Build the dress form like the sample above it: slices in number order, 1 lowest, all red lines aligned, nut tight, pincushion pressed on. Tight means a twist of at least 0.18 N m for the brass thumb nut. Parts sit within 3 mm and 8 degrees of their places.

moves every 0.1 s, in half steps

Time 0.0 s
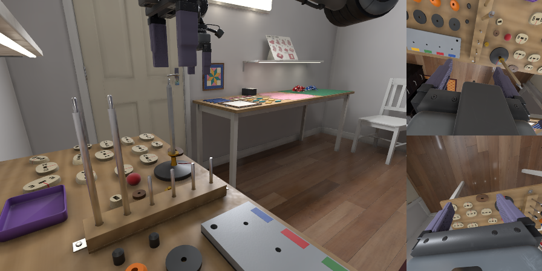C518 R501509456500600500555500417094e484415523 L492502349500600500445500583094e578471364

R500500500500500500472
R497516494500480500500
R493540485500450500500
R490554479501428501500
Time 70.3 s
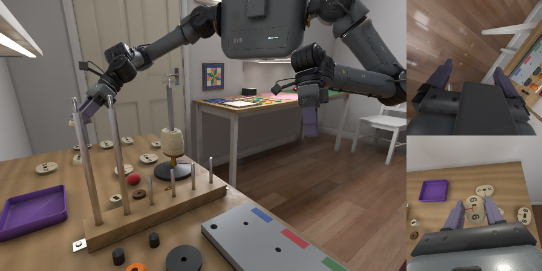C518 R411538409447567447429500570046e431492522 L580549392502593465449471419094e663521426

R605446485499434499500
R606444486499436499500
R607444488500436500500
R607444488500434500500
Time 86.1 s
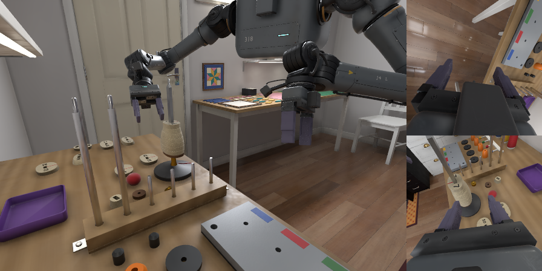C518 R465539408531556423407500463060e456496536 L564549376492593465428471437094e653521387

R400528536504556501500
R399528538504558501500
R400528536504558501500
R401528538506556500500
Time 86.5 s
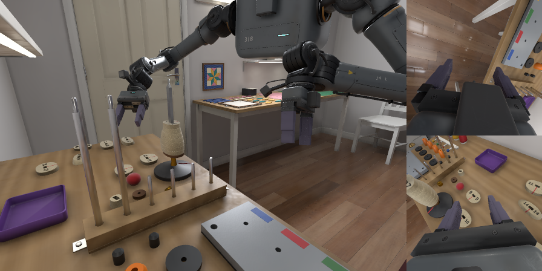C518 R440546418491559420401500511060e459493546 L564549377492593465428471437094e653521387

R399528541504558499500
R397528542504558499500
R399530543504558499500
R401530543504558499500
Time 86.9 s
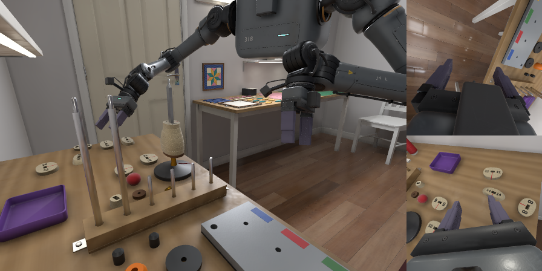C518 R418552427459562433415500552060e461494549 L564549377492593465428471437094e653521387

R403530545504558499500
R401530546506558497500
R400530548504560496500
R404528546503558497500
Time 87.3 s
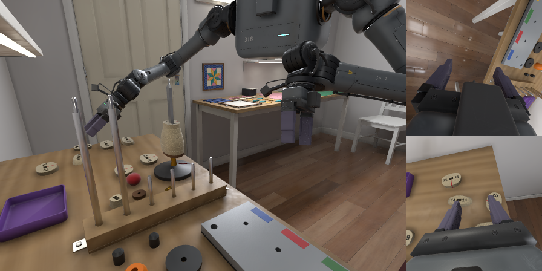C518 R396559438436565459446500584060e462501543 L564549376492593465428471437094e653521387

R416526540503552497500
R434522533503542497500
R463512517501524499500
hold
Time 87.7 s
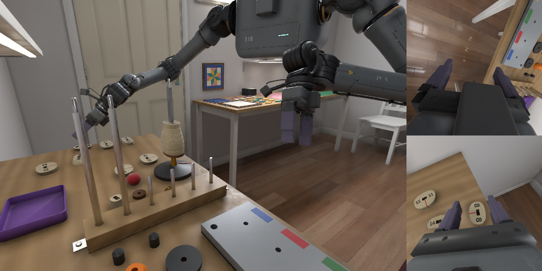C518 R384562444429567477469500595060e462506536 L564549376492593465428471437094e653521387

hold
R501500499
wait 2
R499500499
hold
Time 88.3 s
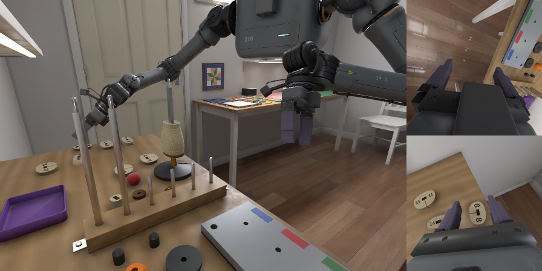C518 R384562444429567477469500595060e462506535 L564549376492593465428471437094e653521387

hold
hold
R500526500500502500500
R500554500
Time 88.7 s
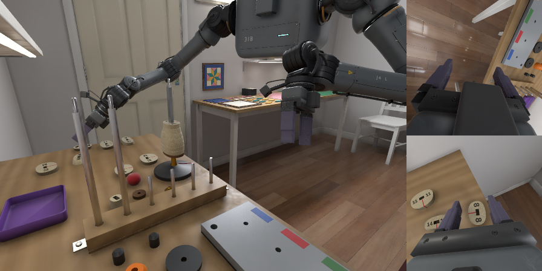C518 R384566444429567477469500595060e462506535 L564549377492593465428471437094e653521387

R501556499
R501540499500500500495
R500524500
R500512503
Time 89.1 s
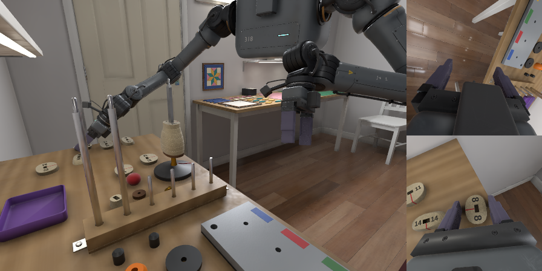C518 R384574444429567477470500595055e463509532 L564549376492593465428471437094e653521387

R500506503
R500502500500500500495
R500502500
R500502500500500500495
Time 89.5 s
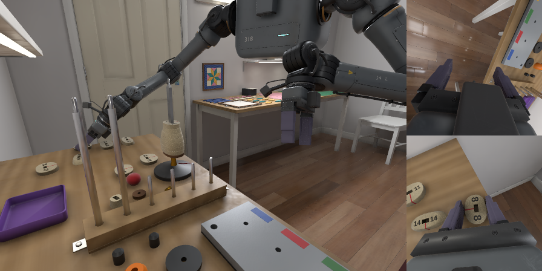C518 R384574444429567477470500595050e463509532 L564549376492593465428471437094e653521387

hold
R500502500500500500495
hold
R500502500501500499495
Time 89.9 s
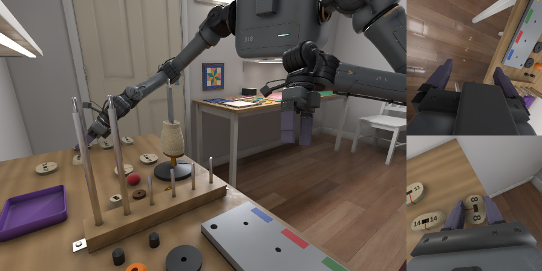C518 R384574444429567477470500595044e463509532 L564549376492593465428471437094e653521387

hold
hold
R510464496497496503500e500494520
R524426487496488507500e498480537
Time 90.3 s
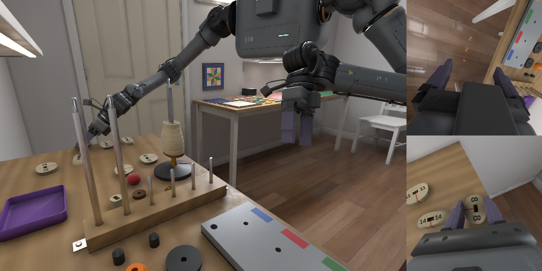C518 R385572443429566476468500595044e463508533 L564549376492593465428471437094e653521387

R544416473493474513500e493466550
R566426458490460518500e492458554
R584434451490452518500
R590436451490448513500
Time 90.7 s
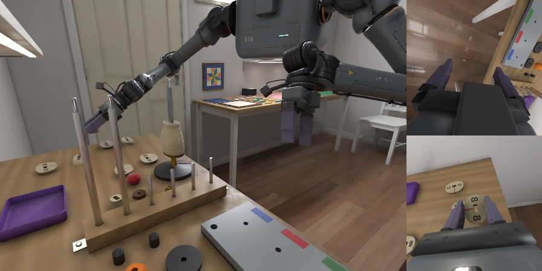C518 R401553434433555450440500580044e462500544 L564549376492593465428471437094e653521387

R589438453493448507500
R589436453496446504500
R591436452500444500500
R592438455503444497500
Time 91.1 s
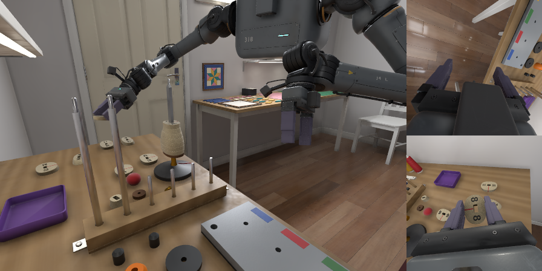C518 R421539424458552426413500549044e459489551 L564549377492593465428471437094e653521387

R594440458507442496500
R594440461510442496500
R594440464511442494500
R596440465513442496500
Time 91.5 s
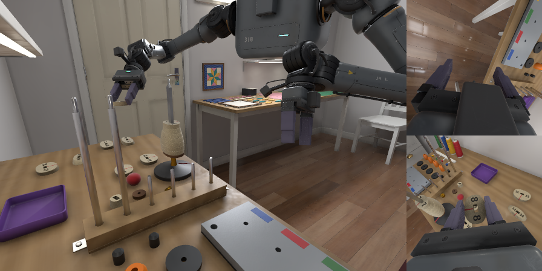C518 R442526416494558419400500508044e455483548 L564549377492593465428471437094e653521387

R594440467513444498500
R594440467513444501500
R594440467511446503500
R593442468509448503500
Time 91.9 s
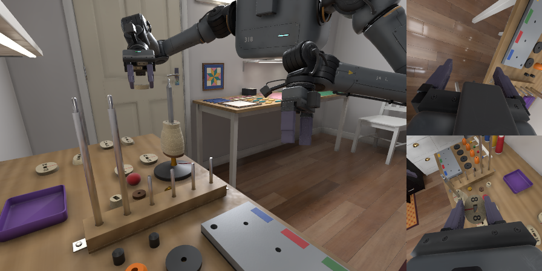C518 R463513409524565428405500468044e449484533 L564549376492593465428471437094e653521387

R585448471506454503500
R569456475503462500500
R544474484501476501500
R521486490500488500500
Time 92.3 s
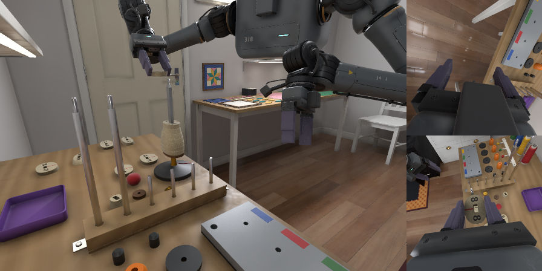C518 R476505404540567437416499446044e446483517 L564549376492593465428471437094e653521387

R510494496
R504498499500498500500
hold
hold
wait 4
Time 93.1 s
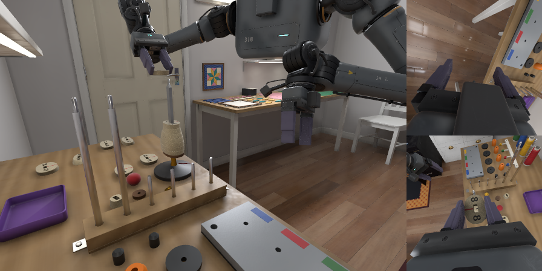C518 R477504404541567438417500444044e445483515 L564549376492593465428471437094e653521387

R501500501
hold
hold
hold
R518502473
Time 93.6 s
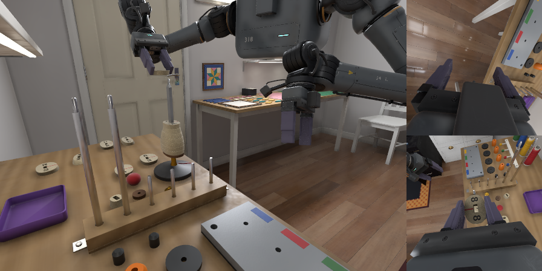C518 R477504404541567438417500445044e445483516 L564549376492593465428471437094e653521387

R535502447
R536500446
R527502462
R513502481
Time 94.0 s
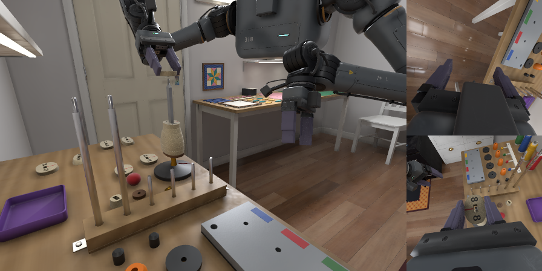C518 R483505394541567438417500444044e446485504 L564549376492593465428471437094e653521387

R504506496
R501512501
R500520503
R500526500
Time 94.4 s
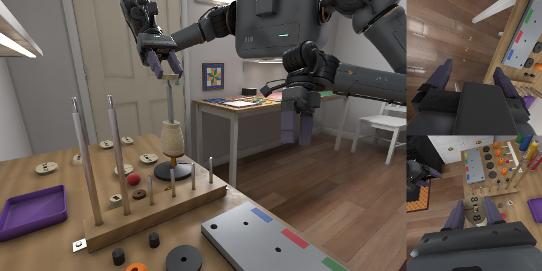C518 R484507393541567438417500445044e447487504 L564549376492593465428471437094e653521387

R499532499
R500536500
R500542500
R500554500
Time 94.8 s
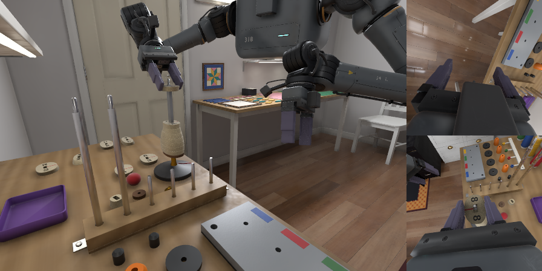C518 R484516393541567438417500444044e448490506 L564549376492593465428471437094e653521387

R499566501
R500568500
R500564500
R500552500
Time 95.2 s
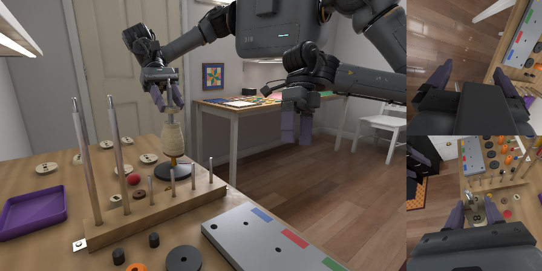C518 R484530393541567438417500444044e451496508 L564549376492593465428471437094e653521387

R500538500
R500522500
R500510500500500500516
hold
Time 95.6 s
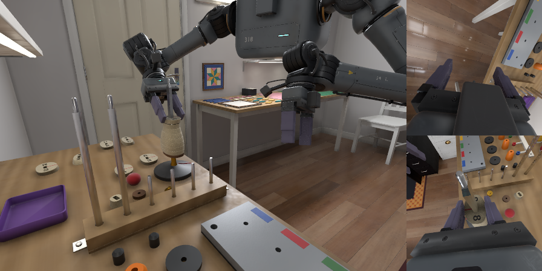C518 R484536393541567438417500444044e452498509 L564549376492593465428471437094e653521387

hold
hold
hold
hold
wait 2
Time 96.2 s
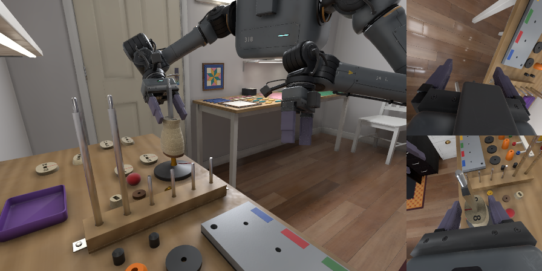C518 R484536393541567438417500444060e452498509 L564549376492593465428471437094e653521387

R482494527
R462490553500500500506
R445500556501500501500
R437516539
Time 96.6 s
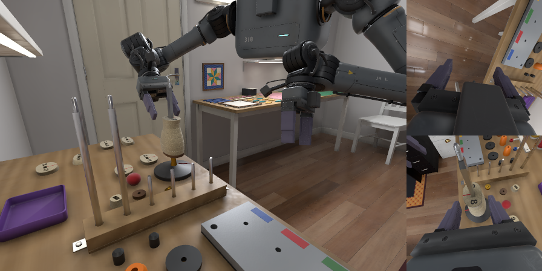C518 R477535402541567438417499445060e450494518 L564549377492594465428471437094e653521387

R434536511503500500500
R435554486504500501500
R436562471503500503500
R437564467503500503500
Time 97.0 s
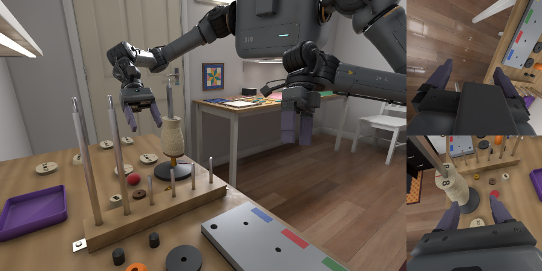C518 R464544401540569439417500444066e450494515 L564549376492593465428471437094e653521387

R439564468507502504500
R442564468511504508500
R446558472514506511500
R455546481516508510500
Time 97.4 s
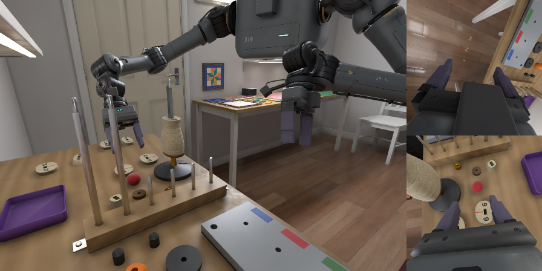C518 R450559394536575444416500446066e451495501 L564549376492593465428471437094e653521387

R474526492510506507500
hold
R500502500501502501500
R500500500
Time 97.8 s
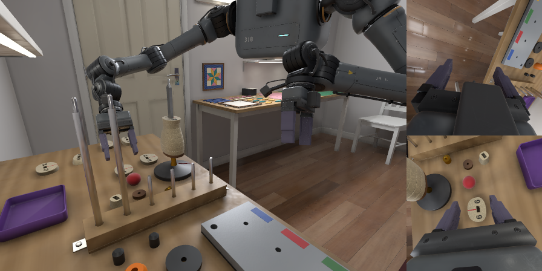C518 R446563393532579447414500449066e451494497 L564549377492593465428471437094e653521387

R500504500
R500528500500502500500
R501552501
R501554501500504500500
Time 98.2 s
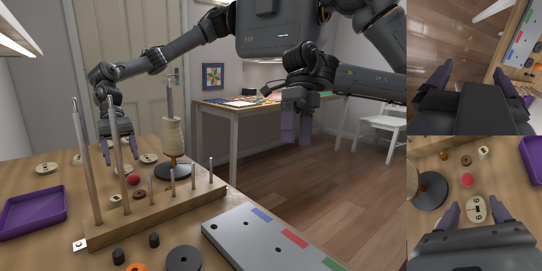C518 R446569393531579447414500450066e452496496 L564549376492593465428471437094e653521387

R499542501500504500495
R499526501
R499512499
hold
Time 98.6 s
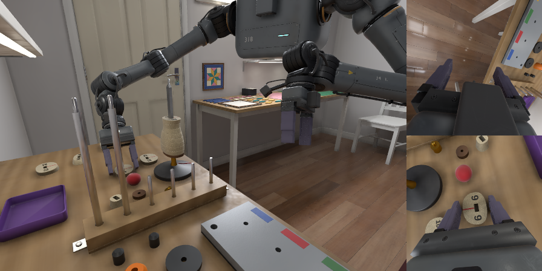C518 R446575393530579446413500451061e454498495 L564549376492593465428471437094e653521387

R501504501501500501495
hold
R500504500500500500495
hold
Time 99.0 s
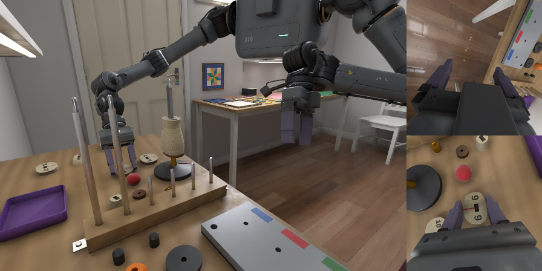C518 R446575393530579446413500451052e454498495 L564549376492593465428471437094e653521387

R503504500500500500495
hold
R501504501500500500495
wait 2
R501464501
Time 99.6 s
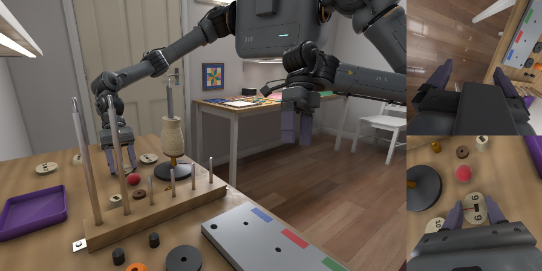C518 R446575393530578446413500451050e454498495 L564549376492593465428471437094e653521387

R506426503
R516404507e483480528
R533404512500498500500
R547406518501496499500
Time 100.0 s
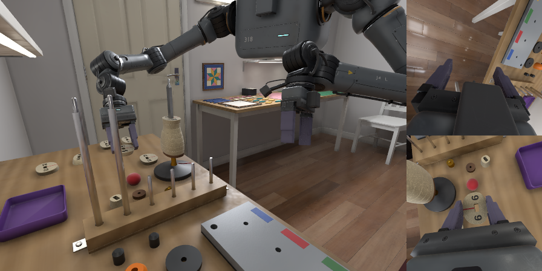C518 R450556394530579446413500451050e450494502 L563549376492593465428471437094e653521387

R550408518501494499500
R548408519
R548406519500496500500
R548408519500496500500
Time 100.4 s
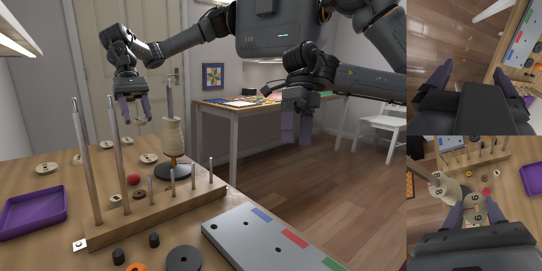C518 R461535398531579447414499448050e447489507 L564549376492593465428471437094e653521387

R550408518500496497500e482454510
R550406518500496497500e476432513
R548410519500496500500e477422512
R543422517500496500500e485436507
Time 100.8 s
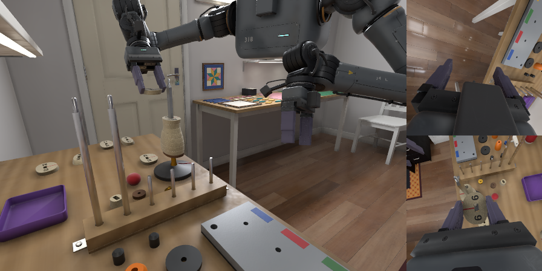C518 R472515403532579448416499446050e443475510 L564549376492593465428471437094e653521387

R534436514e490450507
R521460510500498497500e494470506
R510480504
R504492501
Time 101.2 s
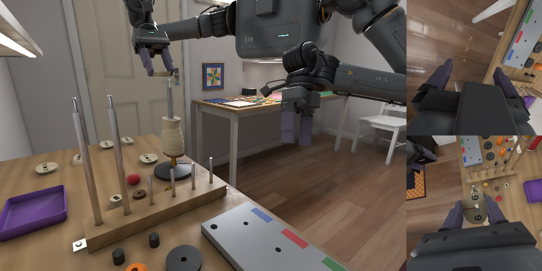C518 R477506405534579448416500445050e442468511 L564549377492593465428471437094e653521387

hold
hold
hold
R520502472
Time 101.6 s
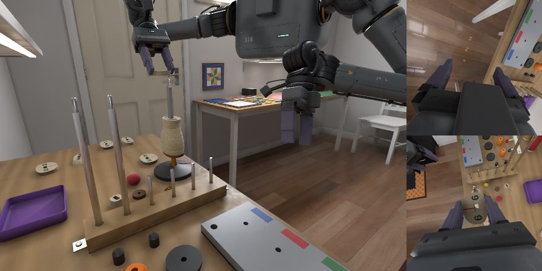C518 R477505404534579448416500445050e442468511 L564549377492593465428471437094e653521387

R539502443
R538502442
R526500459499500501500
R513500481
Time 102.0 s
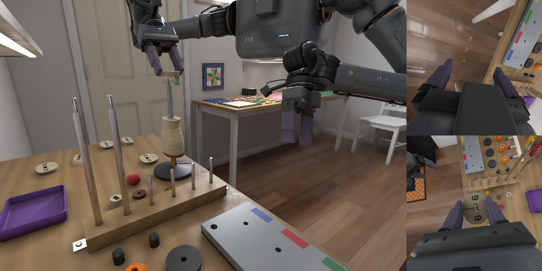C518 R484505394534579448417500445050e442469498 L564549376492593465428471437094e653521387

R504504496
R500512500
R500520500
R500526500
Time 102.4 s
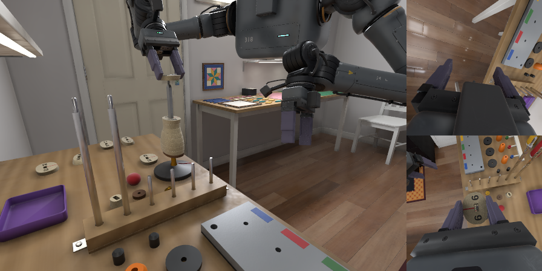C518 R485509393534579448417500445050e443470498 L564549376492593465428471437094e653521387

R500530500
R500532500
R500536500
R500548500
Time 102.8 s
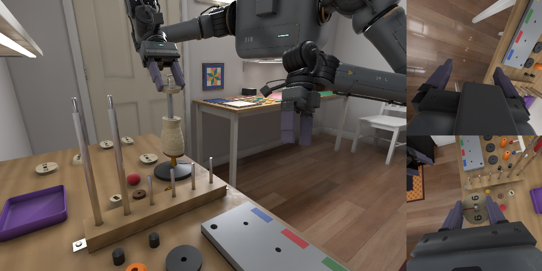C518 R485515393534579448416500445050e443474499 L564549376492593465428471437094e653521387

R500558500
R500562500
R500558500
R500548500
